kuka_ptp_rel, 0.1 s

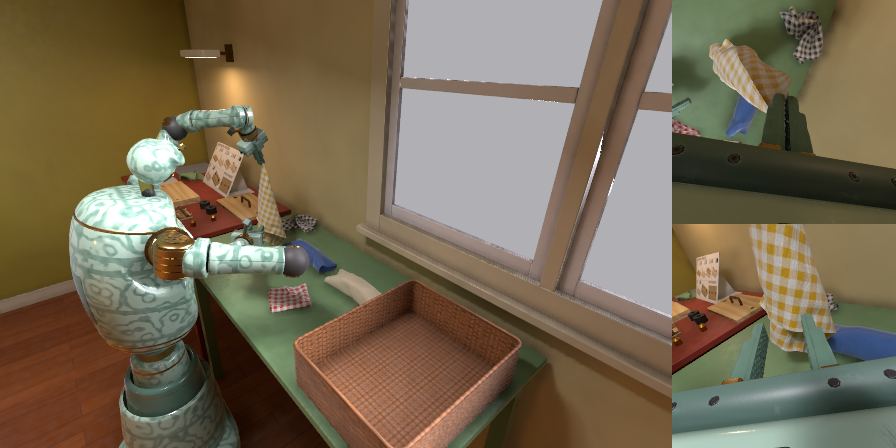R joints 90 27 -111 132 -7 -75 -57, 445 60 196, 70 71 -4, 71 -70 0, 36. L joints 150 22 -111 84 147 -116 15, 537 155 430, 39 24 -89, 89 16 43, 2. Torso joints 280. Base. Camera -78 -1149 819, 55 72 -43, 80 -61 0

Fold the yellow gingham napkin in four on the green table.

L: PTP_REL {A1 0.09, A2 0.65, A3 -0.10, A4 0.21, A5 0.00, A6 1.33, A7 1.84}
L: GRIP(0.0)
